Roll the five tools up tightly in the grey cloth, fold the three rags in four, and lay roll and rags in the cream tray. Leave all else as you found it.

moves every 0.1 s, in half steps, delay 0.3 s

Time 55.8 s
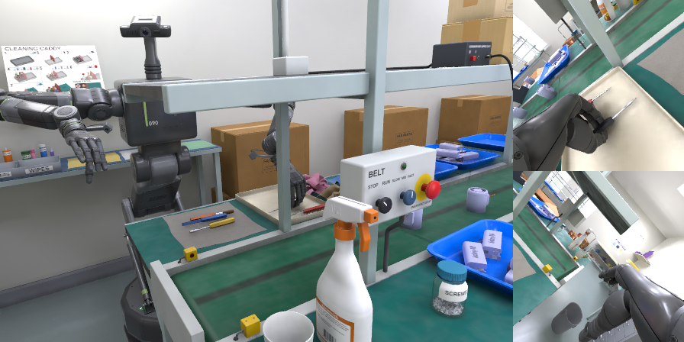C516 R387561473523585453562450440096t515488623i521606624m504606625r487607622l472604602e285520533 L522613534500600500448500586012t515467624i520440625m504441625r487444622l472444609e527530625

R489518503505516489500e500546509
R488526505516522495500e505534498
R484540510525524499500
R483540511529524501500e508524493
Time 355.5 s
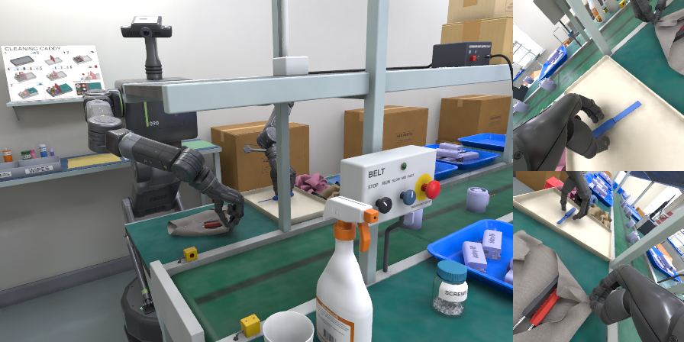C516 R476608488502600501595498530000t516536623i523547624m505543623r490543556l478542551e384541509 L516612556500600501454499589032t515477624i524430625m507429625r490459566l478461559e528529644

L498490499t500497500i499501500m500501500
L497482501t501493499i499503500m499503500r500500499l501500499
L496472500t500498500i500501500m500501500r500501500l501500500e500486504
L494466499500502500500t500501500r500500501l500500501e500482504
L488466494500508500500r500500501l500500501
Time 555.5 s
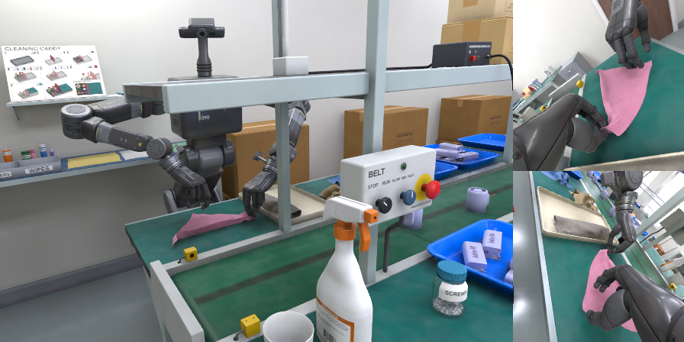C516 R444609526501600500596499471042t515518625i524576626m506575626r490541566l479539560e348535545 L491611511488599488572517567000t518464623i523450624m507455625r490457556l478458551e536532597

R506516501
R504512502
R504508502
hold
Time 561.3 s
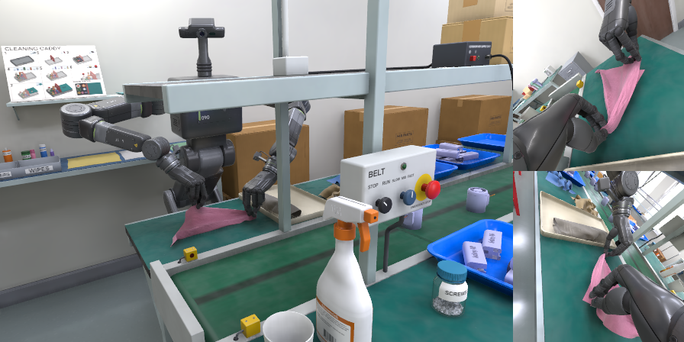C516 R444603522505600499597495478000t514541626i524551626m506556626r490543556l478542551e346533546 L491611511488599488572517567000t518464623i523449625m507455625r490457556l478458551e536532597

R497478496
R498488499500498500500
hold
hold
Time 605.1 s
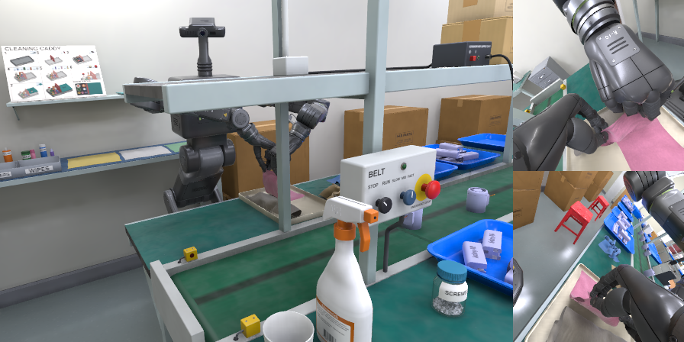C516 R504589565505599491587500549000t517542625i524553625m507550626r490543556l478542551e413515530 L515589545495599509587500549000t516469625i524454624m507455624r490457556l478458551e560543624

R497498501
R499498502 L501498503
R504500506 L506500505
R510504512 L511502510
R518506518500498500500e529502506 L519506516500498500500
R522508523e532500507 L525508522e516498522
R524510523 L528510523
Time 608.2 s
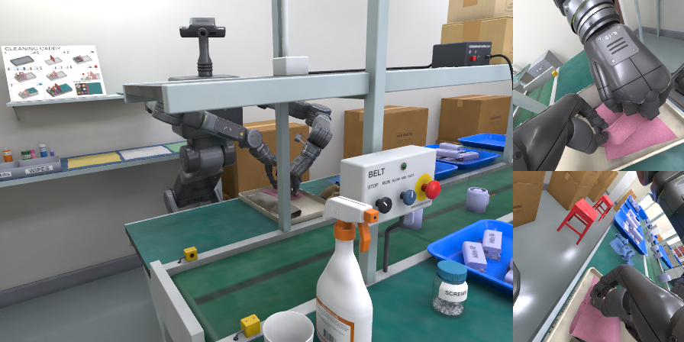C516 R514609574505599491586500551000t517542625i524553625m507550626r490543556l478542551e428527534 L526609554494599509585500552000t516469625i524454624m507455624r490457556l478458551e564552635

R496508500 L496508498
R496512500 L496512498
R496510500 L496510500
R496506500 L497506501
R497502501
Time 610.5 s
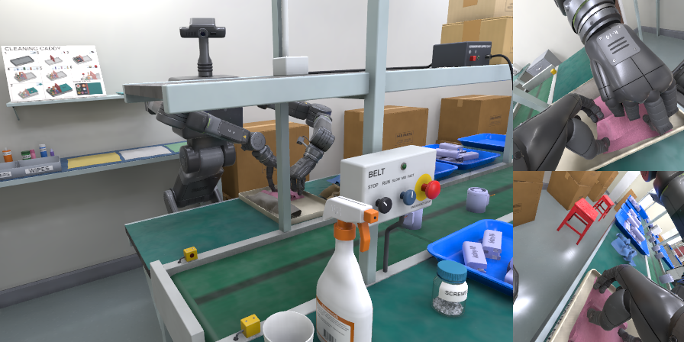C516 R517612576505599491586500551037t515521624i524573626m506573625r490541566l479540559e432530535 L529611556494599509585500552036t515479624i524428625m506427625r490460566l478461559e565552637

hold
L497498501
R496498500 L496498500
R494496499
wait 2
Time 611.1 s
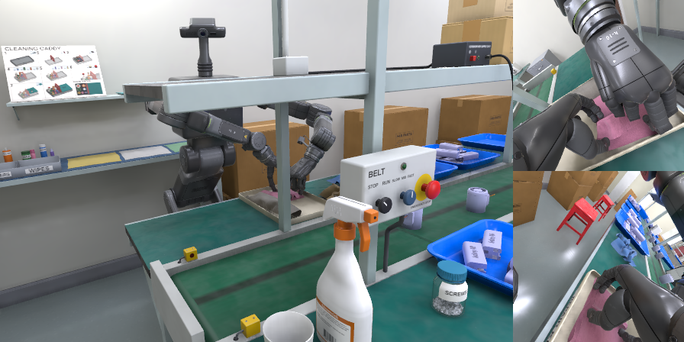C516 R517612576505599491586500551037t515521624i524573626m506573625r490541566l478539559e432530535 L529611556494599509585500552036t515479624i524428625m506427625r490460566l478461559e565552637

hold
R497492501 L497490501
R497484501e500484500 L497482501
R496474500 L497474501
R493468501 L497470501
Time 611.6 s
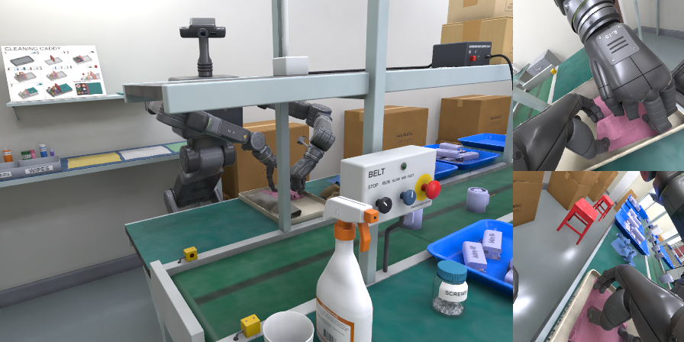C516 R516612576505599491586500551037t515521624i524573626m506573625r490541566l478539559e431529535 L529611556494599509585500552036t515479624i524428625m506427625r490460566l478461559e565552637

R482466500 L500470500
R472466497 L503472499
R460470495 L504476500
R454470494 L505480503
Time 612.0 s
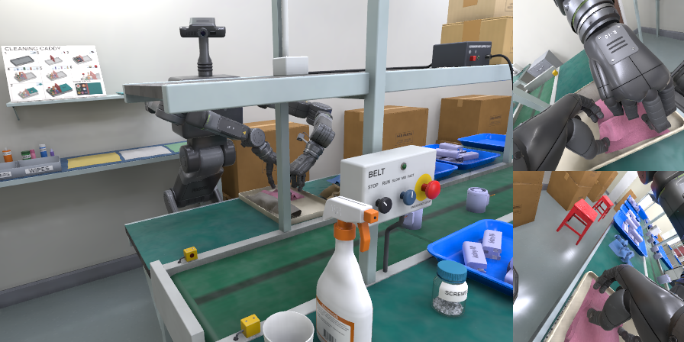C516 R516607576505599491586500551037t515521624i524573626m506573625r490541566l478539559e430525534 L529607556494599509585500552036t515479624i524428625m506427625r490460566l478461559e565550637

R449470494 L505482503
R449472494e454474488 L506482501
R457476496500498500500 L504484500
R468482497 L504488500
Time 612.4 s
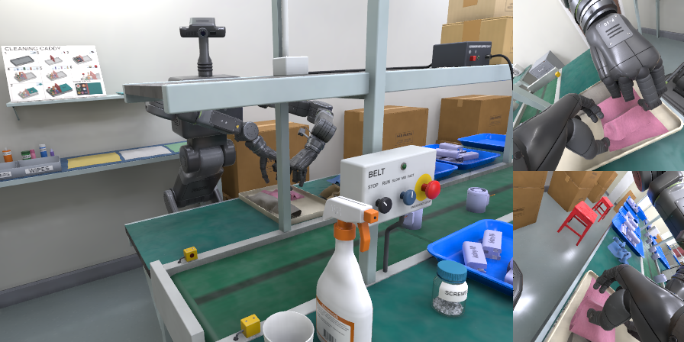C516 R508601575505599491586500551037t515521624i524573626m506573625r490541566l478539559e421521531 L530603556494599509585500552036t515479624i524428625m506427625r490460566l478461559e566548638

R482490500
hold
hold
hold
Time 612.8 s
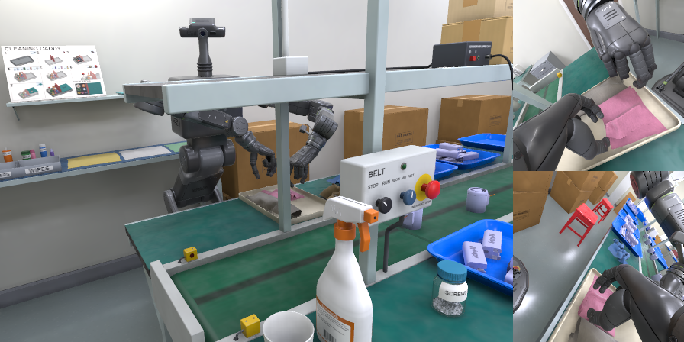C516 R501597574506599491586500552037t515521624i524573626m506573625r490541566l478539559e415517530 L531600556494599509585500552036t515479624i524428625m506427625r490460566l478461559e566547638

R509506500 L493502501
R519512498499500502500 L485508499499500502500
R532522498500502504500 L477514497498500504500
R540528496501502507500 L471518494495500504500
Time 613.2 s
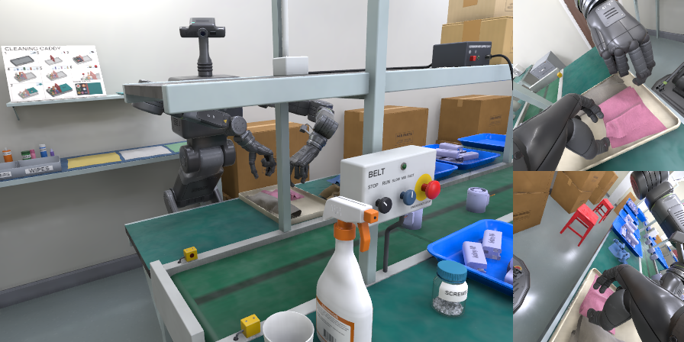C516 R501597574505599491586500552037t515521624i524573626m506573625r490541566l478539559e416518530 L531600556494599509585500552036t515479624i524428625m506427625r490460566l478461559e566547638

R545532496500500509500 L468520493495500504500
R545532496498500508500 L470522494497500505500
R535530498 L476522494497500505500
R523528498499500502500 L483522498
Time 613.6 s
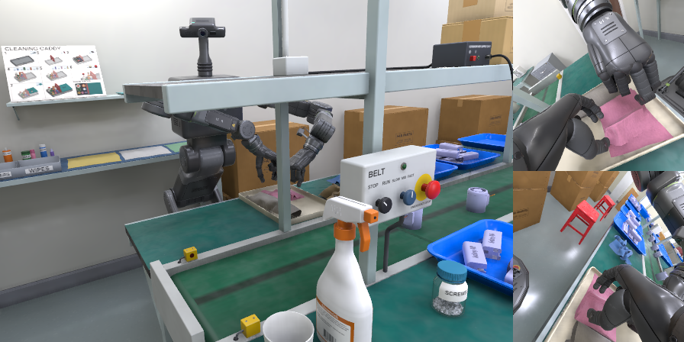C516 R509603573500600491586504551037t515521624i524573626m506573625r490541566l478539559e425521532 L526604555492599507585504552036t515479624i524428625m506427625r490460566l478461559e565550637

R510524498e519514507 L489522499
R502522501 L494520499
R501518503 L499518502
R503512504 L504510505
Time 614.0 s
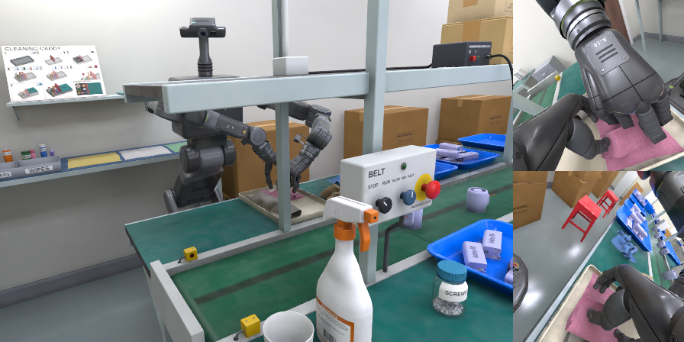C516 R514609572498600491586507551037t515521624i524573626m506573625r490541566l478539559e431526535 L523609554489599506585506552036t515479624i524428625m506427625r490460566l478461559e564554636

R506504505 L510504507
R509500509 L512500508
R512498513 L512498508e505494507
R510498512 L512498508e505494507
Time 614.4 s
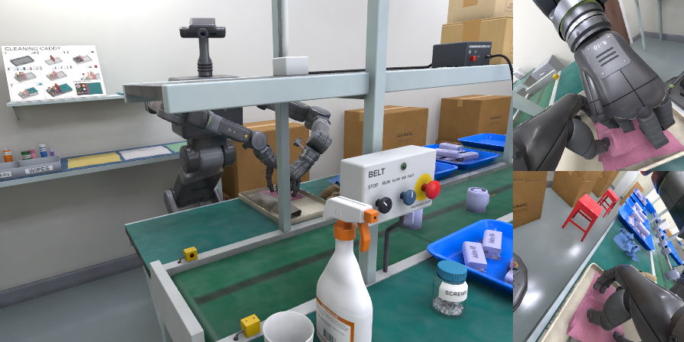C516 R515612573498600490586507551037t515521624i524572626m506573625r490541566l478539559e433527535 L524612554489599506585506552036t515479624i524428625m506427625r490460566l478461559e563555637

R507498508 L511498505e504496506
R505498507 L509498505e504498506
L503498504
hold
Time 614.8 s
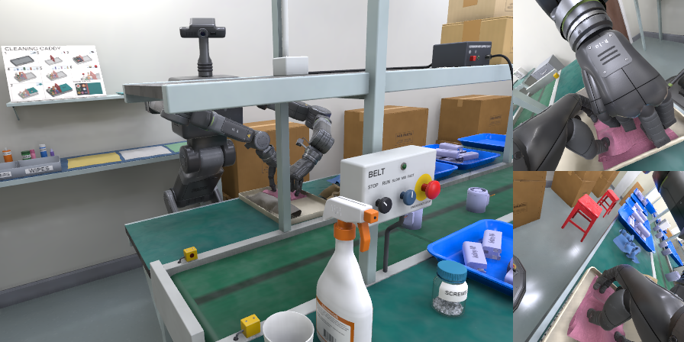C516 R517612575498600490586507551036t515521624i524572626m506573625r490541566l478539559e435528537 L527612556489599505585506552036t515479624i524428625m506427625r490460566l478461559e564554638

hold
hold
R498492499 L497492501
R497484501 L497486501
R497476501 L498476499
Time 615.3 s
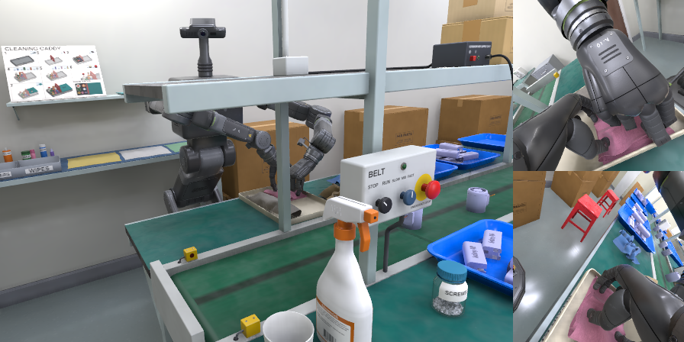C516 R518612575498600490586507551036t515521624i524572626m506573625r490541566l478539559e436528537 L527612556489599506585506552036t515479624i524428625m506427625r490460566l478461559e565554638

R493470501 L498470499
R485468499 L500470500
R476470499 L503472499
R466474496 L505476498
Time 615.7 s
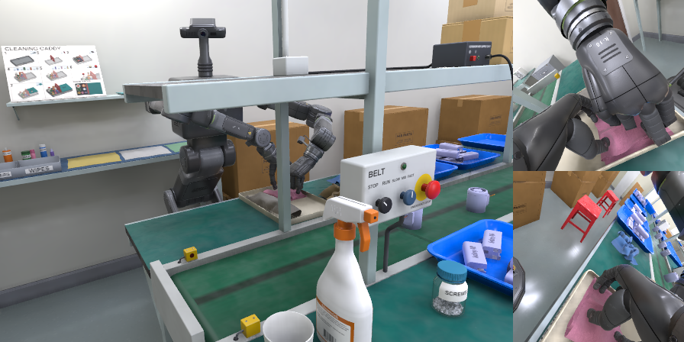C516 R518608575498600490586507551036t515521624i524572626m506573625r490541566l478539559e435526536 L527608556489599506585506552036t515479624i524428625m506427625r490460566l478461559e565553638

R460474495e468474488 L506478496
R455476495 L506482496
R454476494 L507482495
R451478495 L508484497
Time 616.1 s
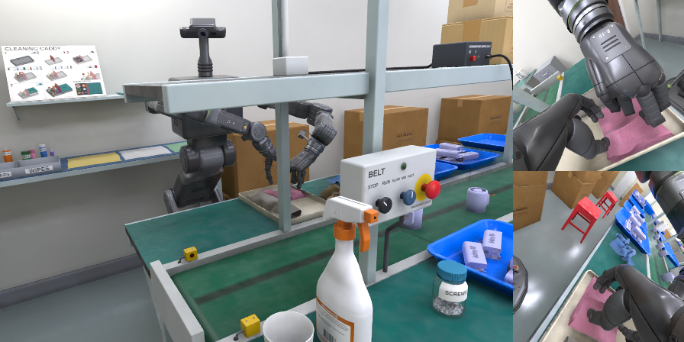C516 R512603574498600490586507551037t515521624i524572626m506573625r490541566l478539559e429521534 L529604556489599506585506552036t515479624i524428625m506427625r490460566l478461559e566551638

R452478493 L509484496
R459482497 L506486496
R470486498 L504488497
R482490500
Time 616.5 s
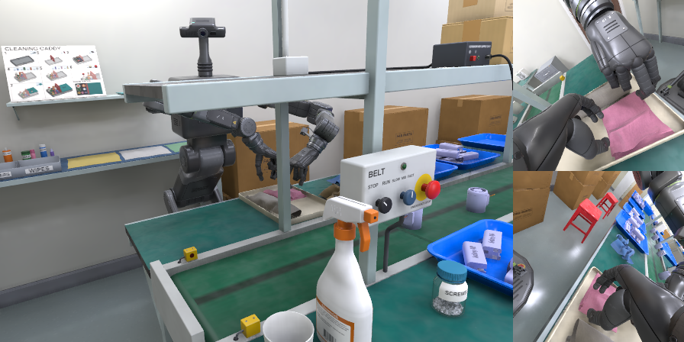C516 R503599573498600490586506551037t515521624i524572626m506573625r490541566l478539559e421517531 L530601555489599506585506552036t515479624i524428625m506427625r490460566l478461559e566549638

hold
hold
hold
R507498499500504500500 L506496505498492499500t500503500i500497500m500497500
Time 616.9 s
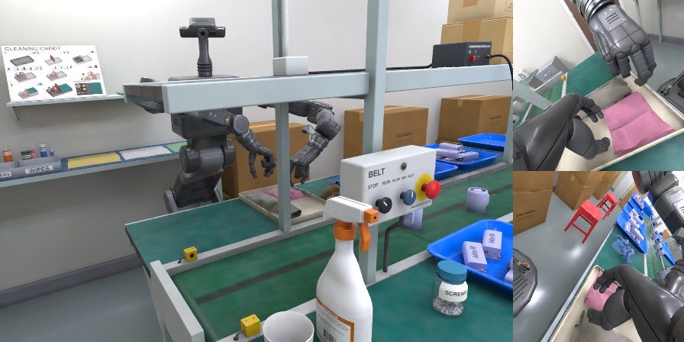C516 R499597573498600490586507551037t515521624i524572626m506573625r490541566l478539559e417516530 L531600554489599506585506552036t515479624i524428625m506427625r490460566l478461559e566549638

R515498497503508499500 L515492510498486499500
R528496494504512497500e518500505 L528490516499478497500m500498500
R535496493504516497500 L535490520500474496500
R540494491503518495500 L540490523501470494500
R540494491505518496500 L540490523500468496500
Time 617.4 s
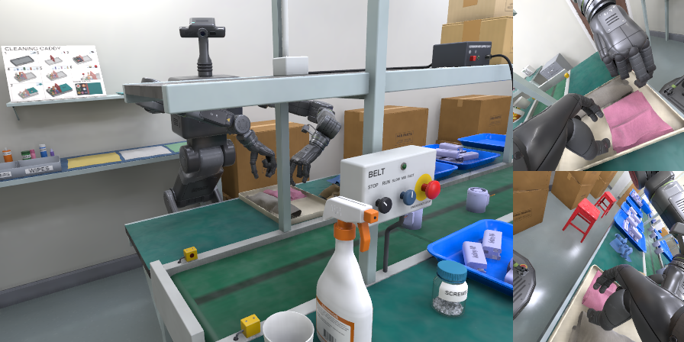C516 R502597572498600492588505547037t515521624i524572626m506573625r490541566l478539559e419516531 L534599556490599504581506559041t515481624i524425625m506425625r490460566l478461559e568548642

R539494490505516496500 L540488523498468495500e518480549
R539494490505516496500 L539488524498468495500e516478548
R538496492503518495500 L540488523501468494500
R539496490503518495500 L538488522501470494500
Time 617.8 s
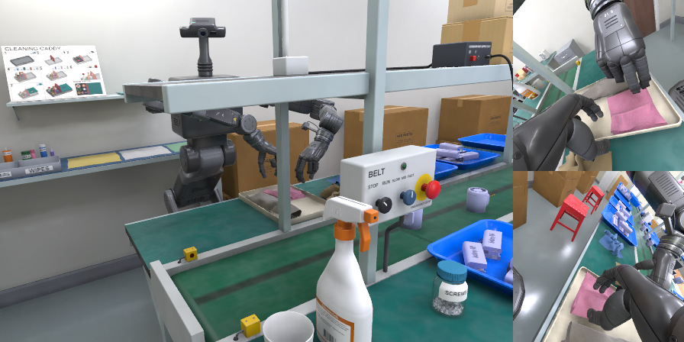C516 R511596570500600495593502536037t515521624i524572626m506573625r490541566l478539559e423517532 L543597560492600502566504575042t515482624i524425625m506425625r490460566l478461559e571545652

R539496490503518495500 L538488522500470496500
R539494490505516496500 L538488522498468495500
R539494490505516496500 L540490523498468495500
R539496490505518496500 L538490522501470494500
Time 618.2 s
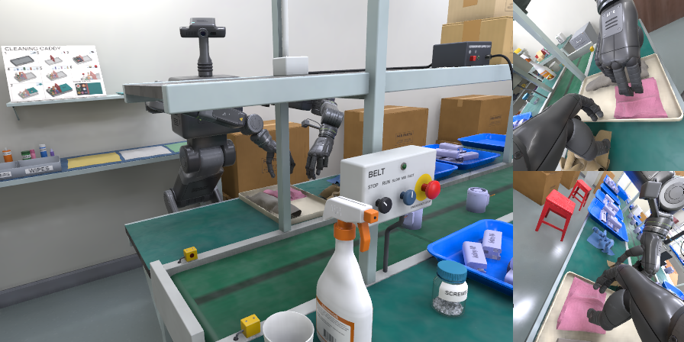C516 R519596568502600497597499525037t515521624i524572626m506573625r490541566l478539559e428519533 L551595565496600501548501587042t515482624i524425625m506425625r490460566l478461559e573541661

R542500488502518496500 L541492521500470496500
R547504488502518496500e537510516 L543496517500470496500
R555510485501518498500 L547504517499470497500
R560516483501520498500 L549510514501470498500
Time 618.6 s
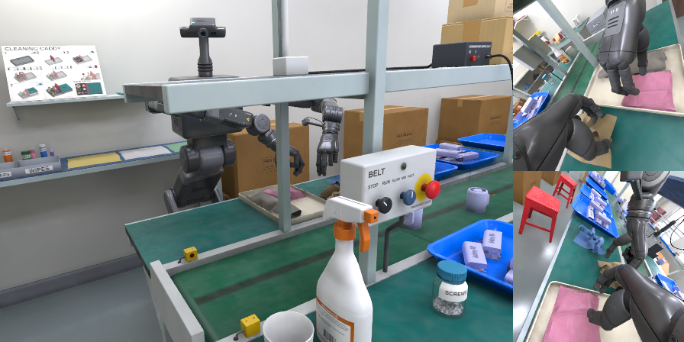C516 R528595567504600500599496513037t515521624i524572626m506573625r490541566l478539559e432522535 L560594569499600500528500596042t515482624i524425625m506425625r490460566l478461559e574539668

R563518483500520500500 L552512513500470500500
R564518481498520499500e554538534 L550514512500470500500
R565518482498518499500e548554538 L550514512500470500500e501494512
R563518483499518497500e543564540 L548512511501472498500
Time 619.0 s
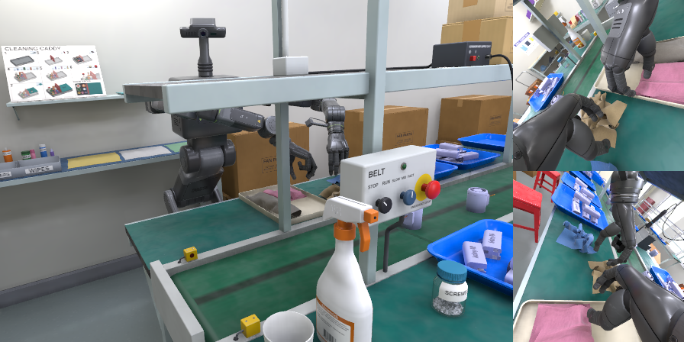C516 R540599563505600500600495500037t515521624i524572626m506573625r490541566l478539559e442526540 L570596572500600500508500600042t515482624i524425625m506425625r490460566l478461559e574538673

R550516485499516497500e536558539 L540508509501476498500
R535512489498512499500e528546532 L528506507500482500500
R519504494e517526520 L516502504
hold
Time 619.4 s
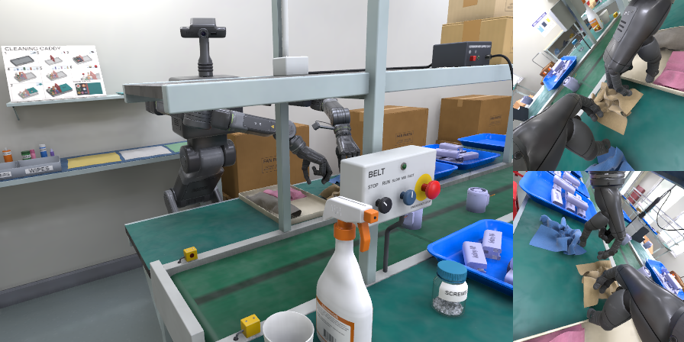C516 R553603560505600500599495487037t515521624i524572626m506573625r490541566l478539559e450537548 L580599574500600500488500599042t515482624i524425625m506425625r490460566l478461559e574537675

hold
hold
hold
hold
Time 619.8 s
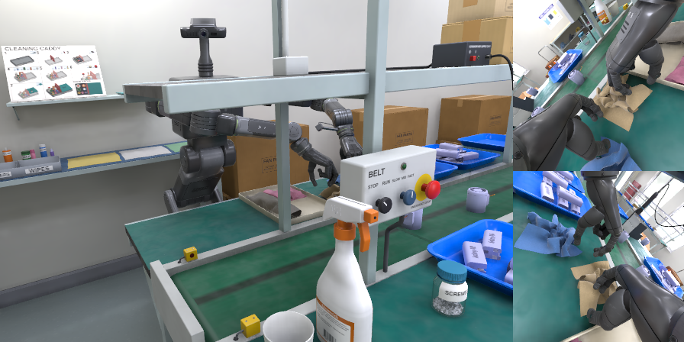C516 R555603559505600499599495485037t515521624i524572626m506573625r490541566l478539559e452540550 L583599574500600500484500599042t515482624i524425625m506425625r490460566l478461559e574538675

R500504500501498498500t500502500i500498500m500498500
R503512499501494498500t500503500m500499500e503522511
R505522498500488500500t501509498i500495499m500497499r500500498l501500499e504538518
R505526498500486500500t500501500i500499500m500499500r500499500l501500500e507542522
R503528499e506538519
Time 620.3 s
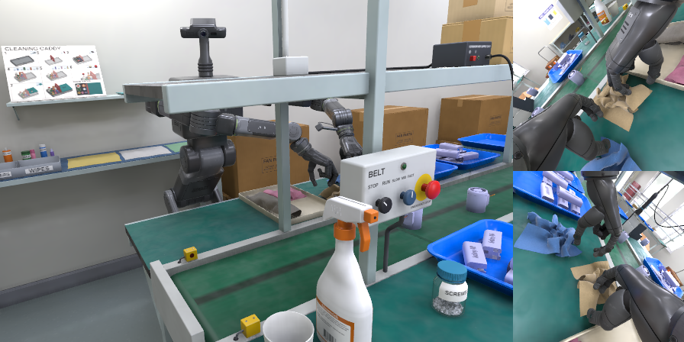C516 R556604559505600499599495486035t515522624i524571626m506572625r490541566l478539559e452541551 L583599574500600500484500599042t515482624i524425625m506425625r490460566l478461559e574538675

R500524500m500500501e506528514
R498518499i500501500r500500501e505520512
R498512499
hold
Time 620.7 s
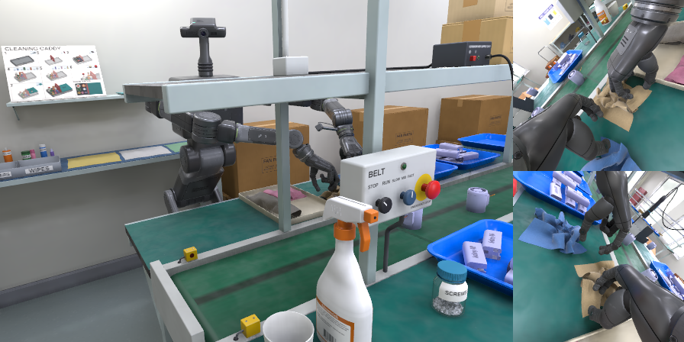C516 R557610559505600500600495493031t515524624i524570625m506571625r490540565l479539559e453549554 L583600574500600500484500599042t515482624i524425625m506425625r490460566l478461559e574538675

hold
hold
R499498506499502502500t500497500i500503500m500503500
R500496509499506502500t500496500
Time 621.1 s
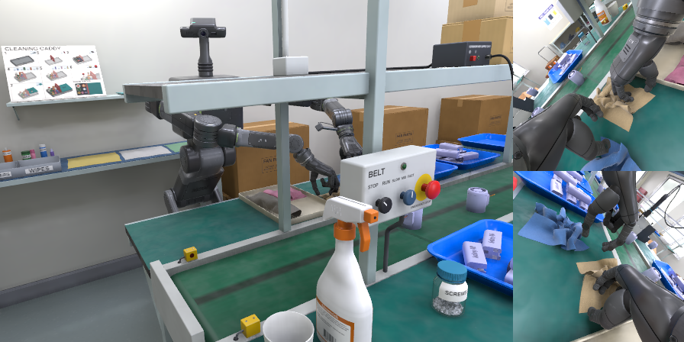C516 R557612558505600500600495493032t515524624i524570625m506570625r490540566l479539559e453550555 L583599574500600500484500599042t515482624i524425625m506425625r490460566l478461559e574537675

R503496513501512503500i500503500m500503500
R504494513500516504500
R504496513500514504500
R502496510501510503500
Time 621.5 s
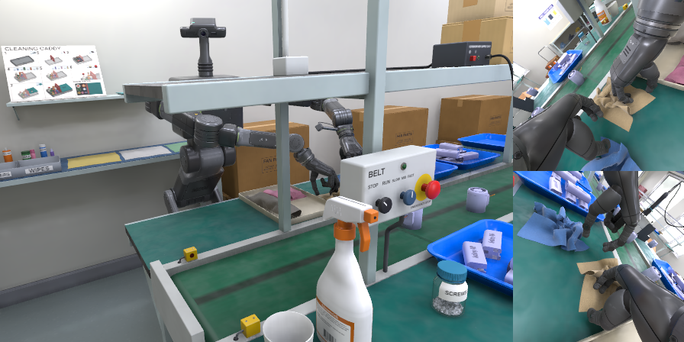C516 R557612559504600499599496489038t515520624i524573625m506573625r490540566l479539559e454550556 L583599574500600500484500599042t515482624i524425625m506425625r490460566l478461559e574537675

R500500504
R498502504500502500500
R497506501
R497508501
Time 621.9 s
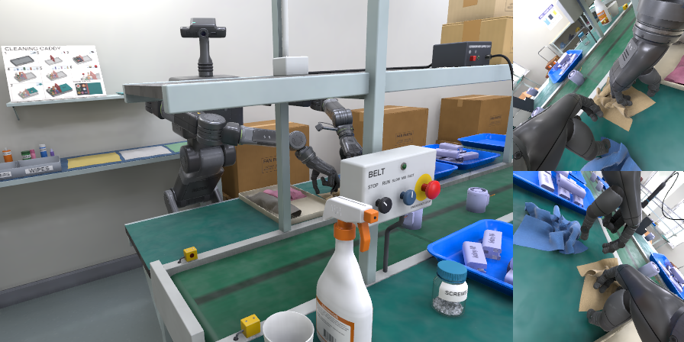C516 R558612562502600500598498481039t515520624i524574625m506574625r490540566l479539559e456549558 L583599575500600500484500599042t515482624i524425625m506425625r490460566l478461559e574538675

R496508500
R497506501
L497498501
hold
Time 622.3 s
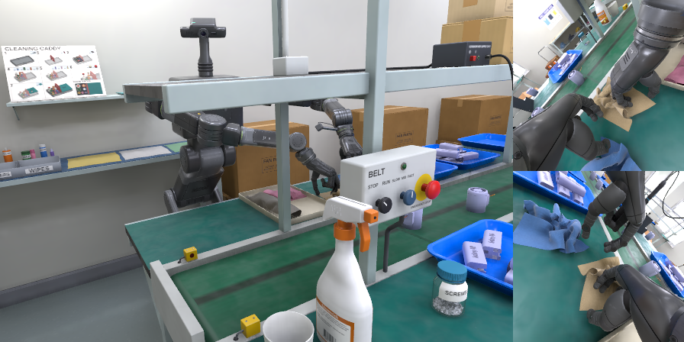C516 R558614562502600500598498481039t515520624i524574625m506574625r490540566l479539559e456550558 L582599574500600500484500599042t515482624i524425625m506425625r490460566l478461559e574537675

hold
R496500500
R496494500
R497486501
R497478501
